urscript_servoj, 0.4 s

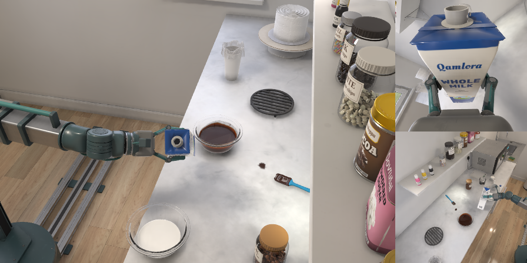R joints 7 92 53 96 67 -35 -25, 856 17 212, 89 42 -20, 17 -70 -70, 66. Torso joints 660. Camera 1086 -804 986, -16 74 -65, 98 22 0
servoj([0.1280, 1.6007, 0.053, 0.096, 1.1701, -0.6080, -0.4301])
rq_move(79)
set_torso([0.660])

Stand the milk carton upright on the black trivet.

servoj([-0.0053, 1.6572, 0.074, 0.116, 0.9361, -0.5754, -0.5311])
rq_move(98)
